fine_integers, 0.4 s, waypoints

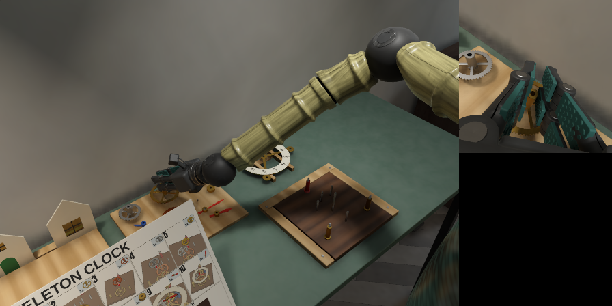R 925 73 88, 75 39 -53, 46 -89 0, 12. Base. Camera 79 381 918, 65 -41 -64, -56 -83 -3
92492,7274,8812,-24913,-6016,-13757,1240,0,0,0

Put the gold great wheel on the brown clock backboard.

87769,2545,12892,-24908,-6019,-13761,705,-5,0,-4
